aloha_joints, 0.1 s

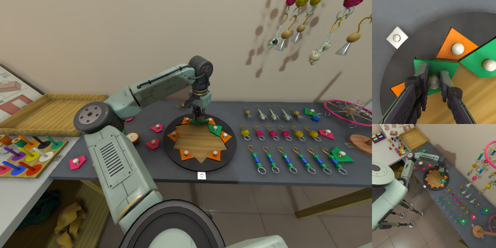R joints -32 99 75 106 -101 -96 -16, 675 -194 49, 5 -9 -99, -86 -50 0, 17. Torso joints 608. Base. Head -13 45. Camera 235 -19 462, 69 -16 -70, -23 -97 0
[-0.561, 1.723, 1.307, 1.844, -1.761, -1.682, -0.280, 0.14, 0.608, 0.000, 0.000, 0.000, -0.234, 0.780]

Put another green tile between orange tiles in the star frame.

[-0.565, 1.710, 1.317, 1.854, -1.748, -1.674, -0.282, 0.00, 0.608, 0.000, 0.000, 0.000, -0.234, 0.779]
